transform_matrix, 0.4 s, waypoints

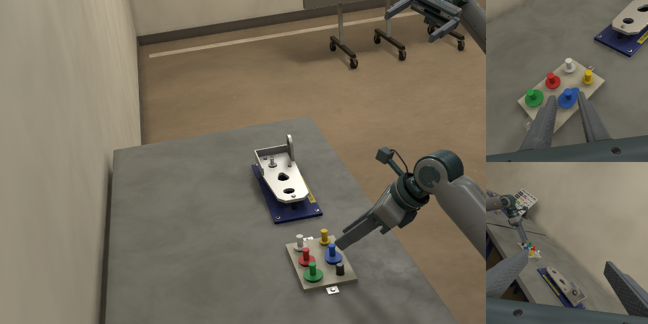R 363 -431 337, 65 76 -7, 72 -58 38, 128. L 613 165 73, 64 -33 -69, -47 -88 0, 35. Base. Camera 700 1313 817, 8 -90 -43, -99 -3 -12
right matrix: -0.251 0.719 0.649 0.363 0.299 -0.580 0.758 -0.431 0.921 0.384 -0.070 0.337; gripper: 0.128
left matrix: 0.612 -0.466 0.639 0.613 -0.325 -0.885 -0.335 0.165 0.721 -0.003 -0.693 0.073; gripper: 0.035
base: 0.000 0.000 0.000

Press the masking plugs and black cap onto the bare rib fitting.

right matrix: -0.251 0.718 0.649 0.364 0.300 -0.579 0.758 -0.432 0.920 0.385 -0.070 0.337
left matrix: 0.616 -0.467 0.634 0.640 -0.323 -0.884 -0.337 0.149 0.718 0.002 -0.696 0.043; gripper: 0.027
